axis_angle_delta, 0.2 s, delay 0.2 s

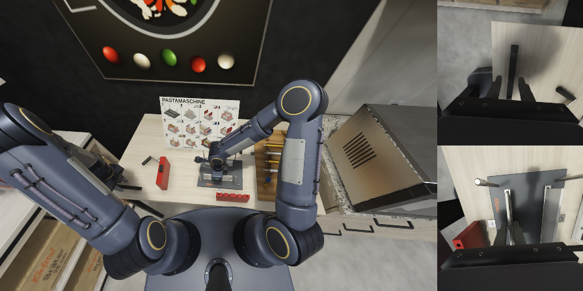R 337 -17 907, 0 0 -100, 99 -14 0, 14. L 323 452 896, 0 0 -100, 99 -16 0, 36. Base. Head -3 55. Camera 45 -3 1595, 57 -4 -82, -6 -100 0

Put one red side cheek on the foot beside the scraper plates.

right position: -2.3 -1.3 5.6; gripper: 3.3
left position: 0.0 0.0 0.0
head: 0.1 0.0
